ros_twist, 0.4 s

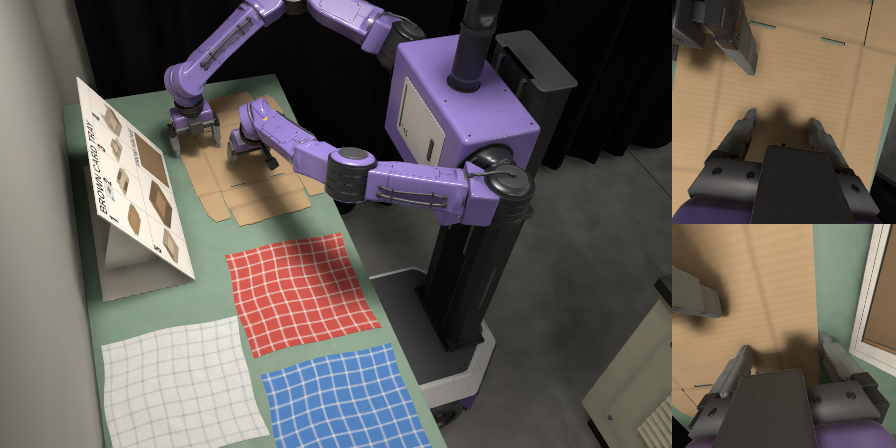R 555 -346 15, -4 0 -100, 100 8 -4, 94. L 440 -279 20, 4 -42 -90, -100 -9 0, 76. Base. Camera 706 937 1185, -26 -60 -75, -94 33 7

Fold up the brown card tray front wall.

right_twist: {linear: {x: -0.001, y: 0.001, z: 0.001}, angular: {x: 0.00, y: 0.00, z: 0.00}}
right_gripper: {position: 0.094}
left_twist: {linear: {x: 0.000, y: 0.001, z: -0.018}, angular: {x: 0.00, y: 0.00, z: 0.00}}
left_gripper: {position: 0.076}
cmd_vel: {linear: {x: 0.000, y: 0.000}, angular: {z: 0.000}}
